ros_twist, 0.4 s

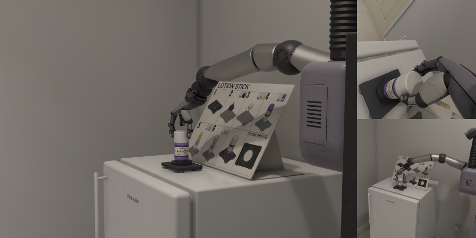R 693 36 110, 1 -2 -100, 93 36 0, 43, tips 13 9 104, 20 65 106, 5 64 105, -8 37 47. Base. Camera -764 811 320, 88 -46 -10, -47 -88 0

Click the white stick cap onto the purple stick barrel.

twist: {linear: {x: -0.015, y: -0.006, z: 0.084}, angular: {x: 0.01, y: 0.00, z: 0.00}}
gripper: {position: 0.061}
thumb: {thumb_x: 0.000, thumb_y: -0.026, thumb_z: 0.001}
index: {index_x: 0.000, index_y: 0.030, index_z: -0.001}
middle: {middle_x: 0.000, middle_y: 0.031, middle_z: 0.001}
ring: {ring_x: 0.000, ring_y: -0.003, ring_z: 0.007}
cmd_vel: {linear: {x: 0.000, y: 0.000}, angular: {z: 0.000}}
